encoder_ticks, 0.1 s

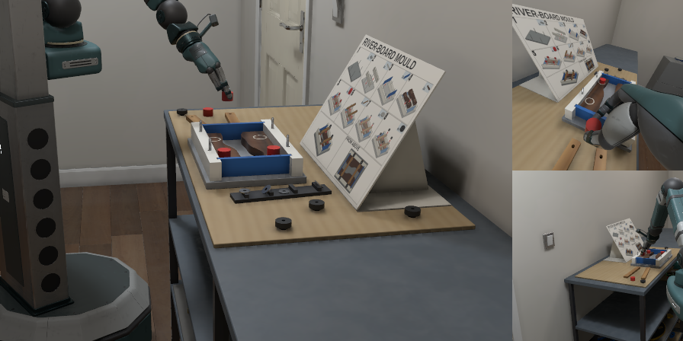R joints 83 35 101 -2 44, 171 -649 995, 45 -23 -87, -45 -89 0, 13, tips 14 27 125, 15 65 126, 6 45 62. Torso joints 655. Base. Camera -884 -2009 1405, 61 72 -34, 77 -64 2
2996,2444,3196,2025,2547,13,14,27,125,15,65,126,6,45,62,655,0,0,2048

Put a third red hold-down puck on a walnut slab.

2997,2457,3175,2033,2546,0,16,37,123,16,56,124,6,45,62,655,0,0,2048
